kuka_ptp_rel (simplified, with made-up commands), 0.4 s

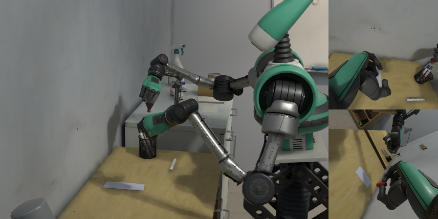R joints 64 35 -39 89 96 -80 -73, 548 -83 252, 31 25 -92, -29 94 16, 1, tips 18 34 106, 19 56 108, 6 45 63, -10 43 56, -22 42 50. L joints 16 27 -2 132 44 -78 61, 478 121 238, 13 -75 -65, -97 -23 8, 16, tips 17 -25 106, 17 -69 107, 6 -43 74, -10 -40 66, -21 -39 60. Torso joints 239. Camera 162 1657 753, 17 -95 -27, -98 -18 1

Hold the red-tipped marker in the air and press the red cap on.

R: PTP_REL {A1 0.04, A2 0.01, A3 0.11, A4 -0.08, A5 0.11, A6 -0.12, A7 -0.06}
R: GRIP(0.0)
L: PTP_REL {A1 6.80, A2 -1.97, A3 -20.71, A4 -2.88, A5 -18.21, A6 -4.22, A7 0.99}
L: GRIP(16.0)
